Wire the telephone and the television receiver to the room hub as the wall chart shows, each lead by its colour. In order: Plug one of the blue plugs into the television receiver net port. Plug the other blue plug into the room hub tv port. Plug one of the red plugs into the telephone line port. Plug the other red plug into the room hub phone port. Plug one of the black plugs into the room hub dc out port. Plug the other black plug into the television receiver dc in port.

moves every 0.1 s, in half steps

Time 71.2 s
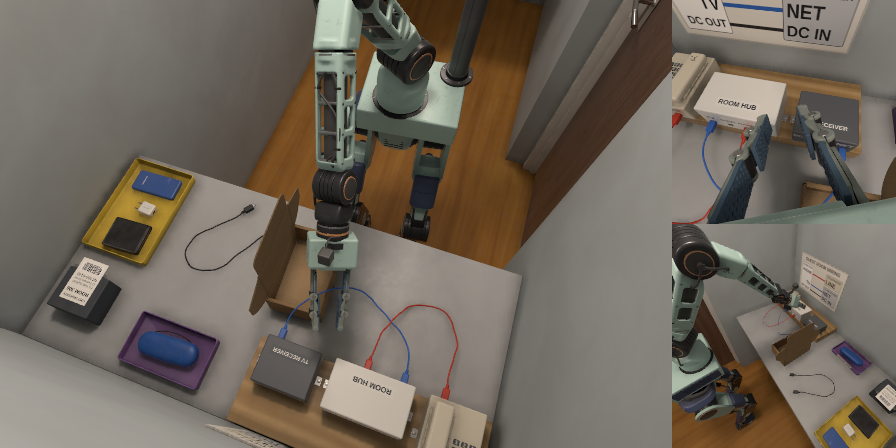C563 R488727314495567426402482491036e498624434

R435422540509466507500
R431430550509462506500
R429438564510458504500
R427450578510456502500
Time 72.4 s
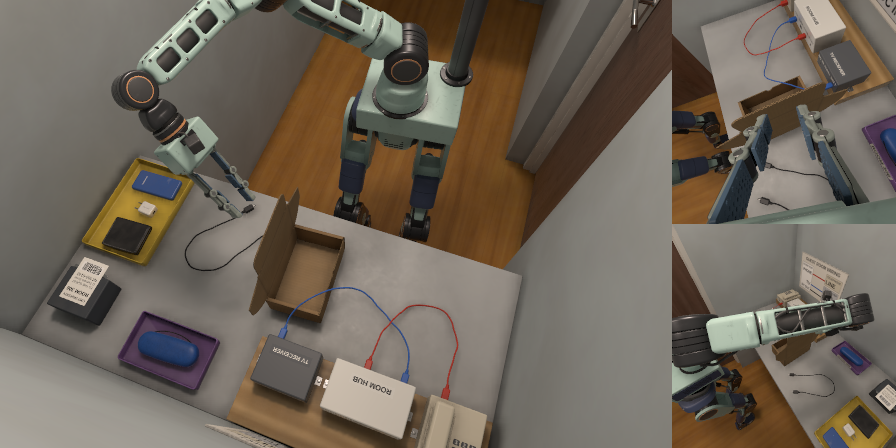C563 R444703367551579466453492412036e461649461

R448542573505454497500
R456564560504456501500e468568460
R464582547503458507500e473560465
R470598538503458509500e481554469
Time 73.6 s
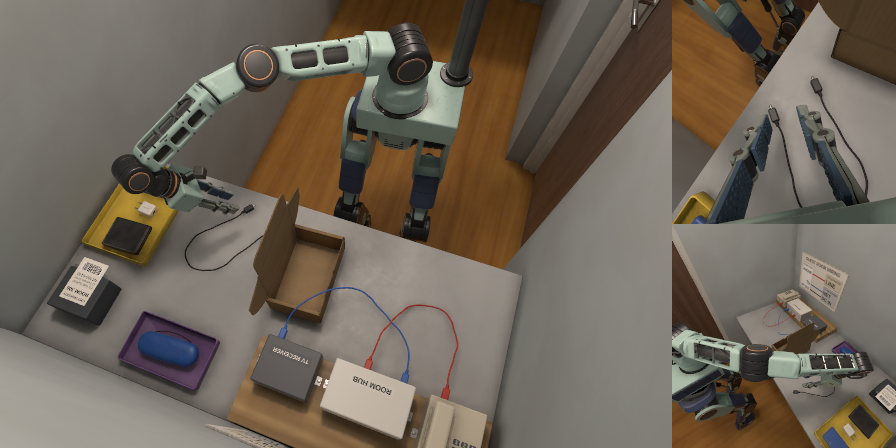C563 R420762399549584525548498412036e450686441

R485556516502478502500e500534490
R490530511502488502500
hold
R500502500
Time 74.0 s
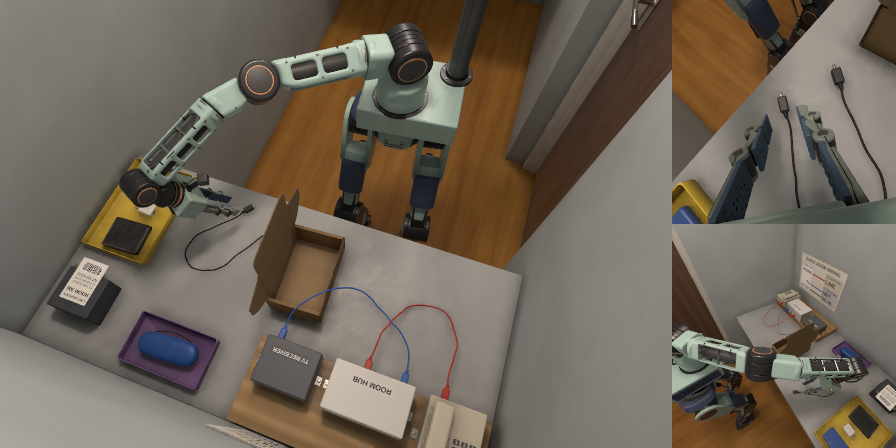C563 R418770402545584531557500418036e450692438

hold
hold
R504508503
R509518506
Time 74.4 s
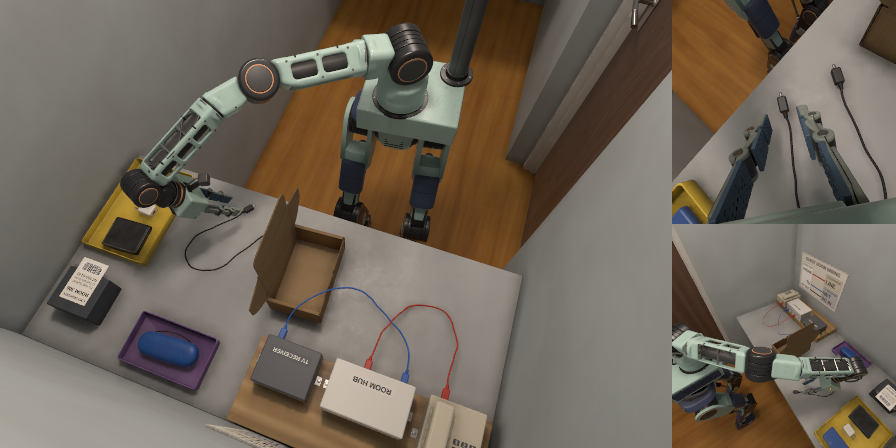C563 R419771402545584531557500418036e450691439

R516534513500498500500
R520546517
R520546517
R518542515
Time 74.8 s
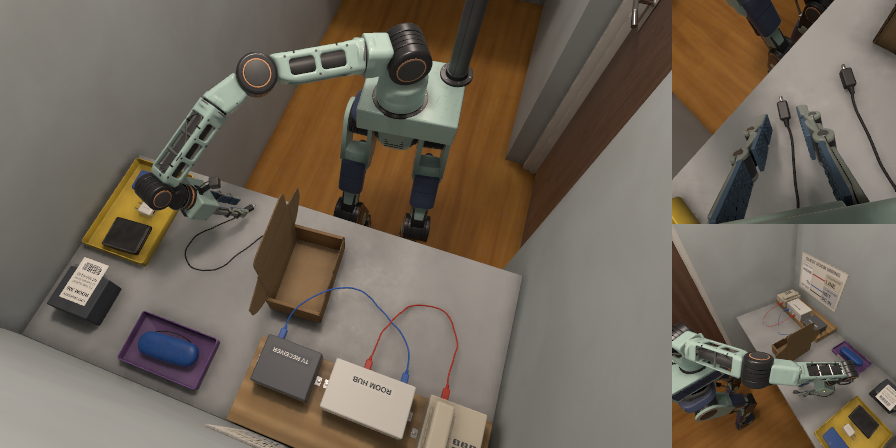C563 R423779405545584532558500418036e448691444

R513534508
R507526505
R506516503
R504510503500500502500
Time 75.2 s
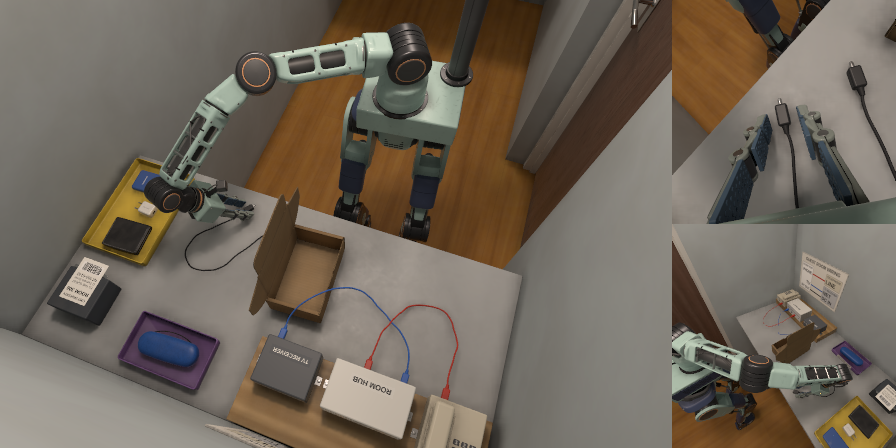C563 R425785407545584532558500418036e448693446

R502506502
hold
hold
R500506500500500500490
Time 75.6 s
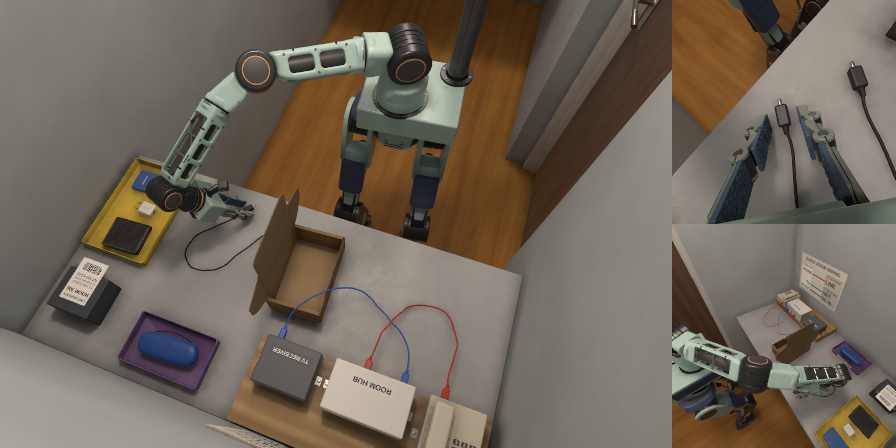C563 R425785407544584531558500418036e448692447

R500506500500500500490
R500506500500500500490
R500506500500500500490
R500504500500500500490
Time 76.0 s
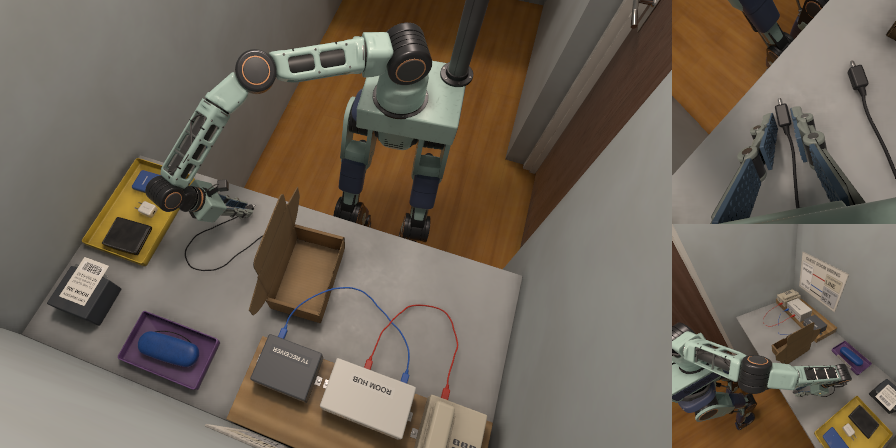C563 R425785407544584531557500418021e447692447

R502504500500500500490
R502504500500500500484
hold
hold
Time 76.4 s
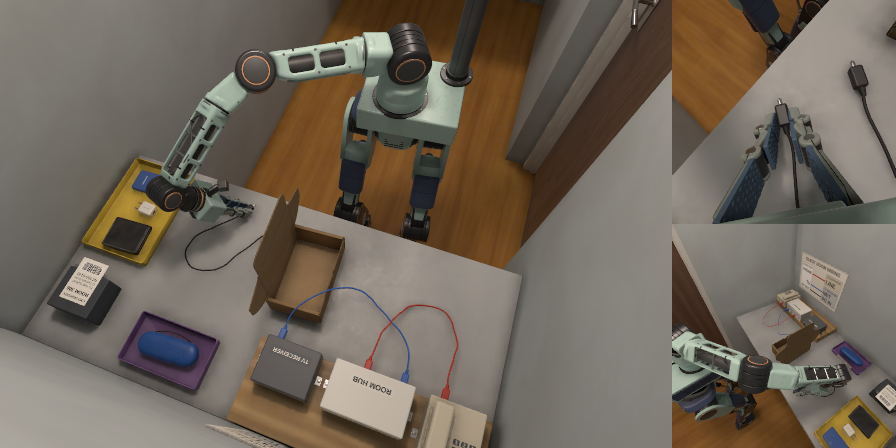C563 R425786407544584531557500418015e447692447

hold
hold
hold
R500488500e497500506
R502466500
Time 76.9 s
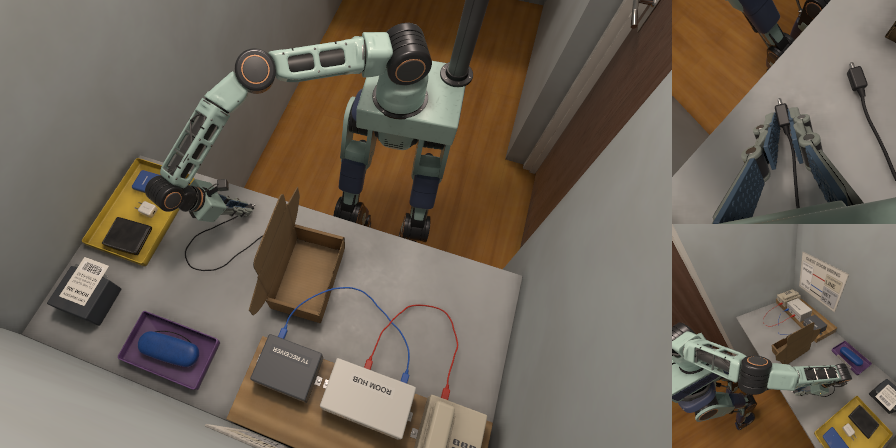C563 R425784407544584531557500418014e447692447

R504432501498504500500
R506406499494510499500
R511386498488518496500e504432549
R514376498485524496500e508428562
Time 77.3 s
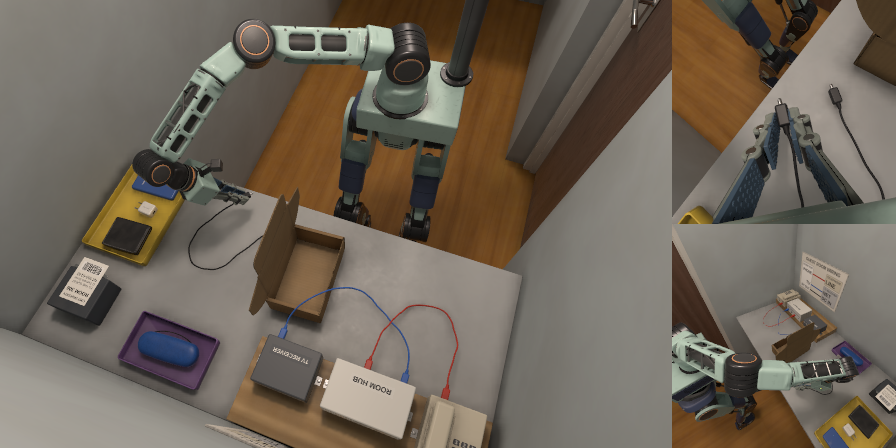C563 R427763406547586521549495413014e448679455

R517370497483526495500e516426567
R521368497483528493500e520432564
R521366497483530491500e525436563
R519366497481530491500e527442557
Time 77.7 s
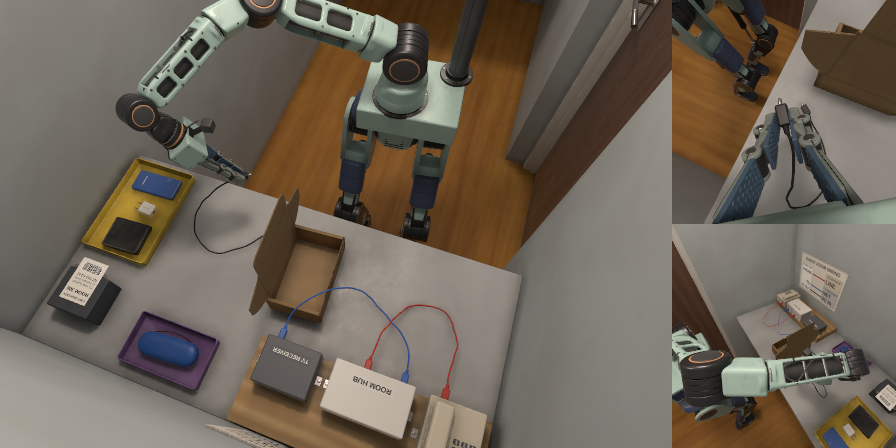C563 R431734406552585499529481406014e453663469

R519366495481528489500e530446551
R519366495481528489500e533450548
R519366495481528489500e535452546
R521370497482528487500e536458542
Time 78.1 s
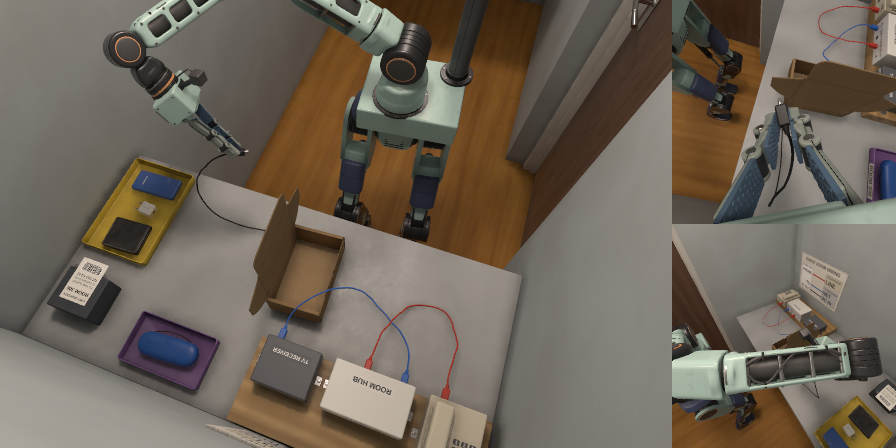C563 R435704405555580476507467406014e461651480

R527368498484528487500e538458540
R534370501484526485500
R546378505486522486500
R553386508486522484500
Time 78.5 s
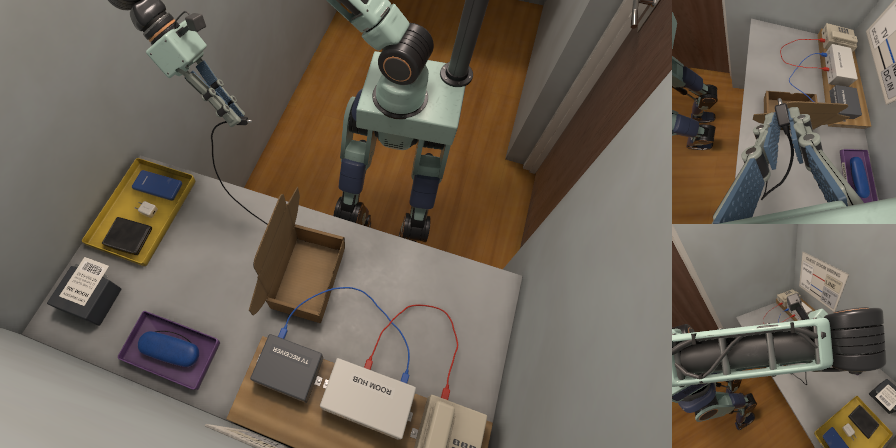C563 R443676405556571457485457411014e471640489

R562392508486522484500e560460546
R566400508489520482500
R566412506493516483500
R571420501497512483500
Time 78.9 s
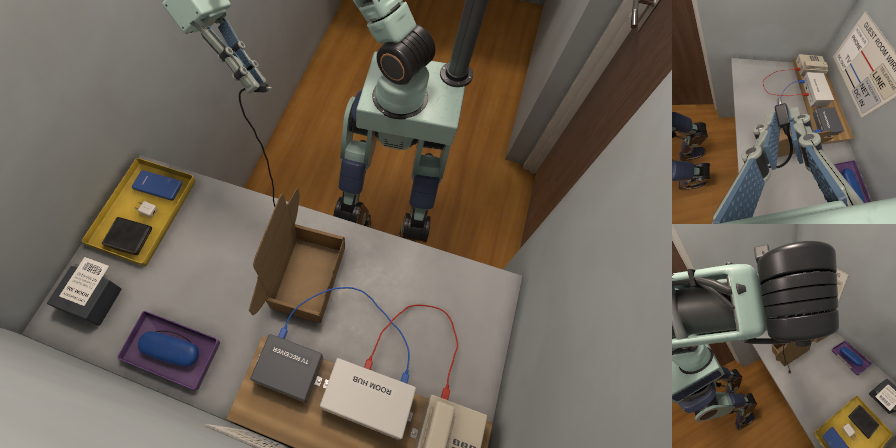C563 R456657407556562445468454417014e486631498

R576432496501508484500
R580440490504504485500e552470504
R585452487508502485500e545474497
R586462481510500485500
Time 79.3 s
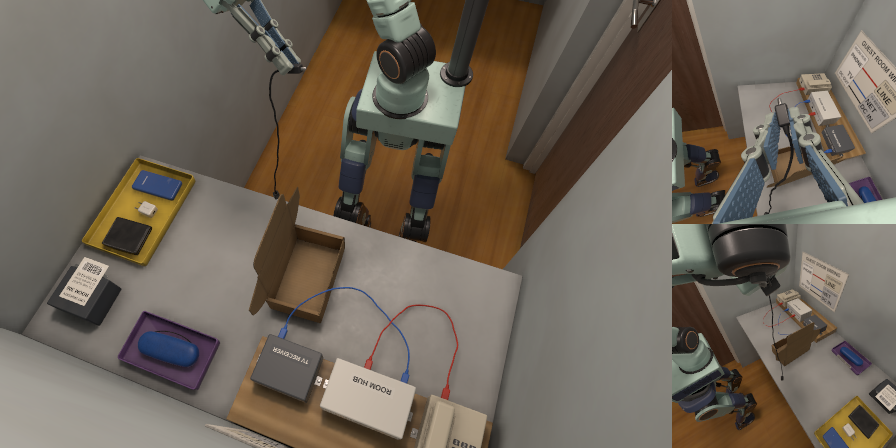C563 R473644405559558444460461417014e499624498

R587476475512498486500
R584486469514498488500
R583498459514500488500
R582506452512502488500
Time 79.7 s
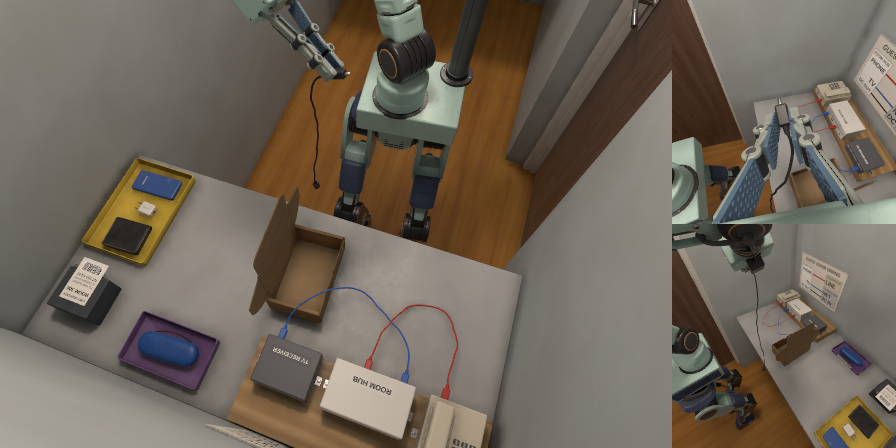C563 R492640398565557450457473414014e508618494

R575512445510504489500
R572516439510508489500
R571518432507510491500
R570520428503514492500
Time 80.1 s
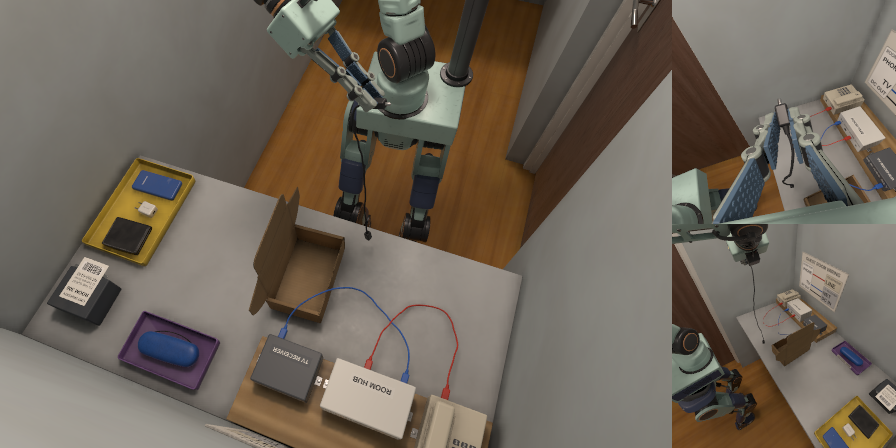C563 R511644383567556450450484415014e514615490

R566522425499518492500
R564522425497524491500e495506517
R560522426495528493500e474516534
R553522431491532494500e468520537
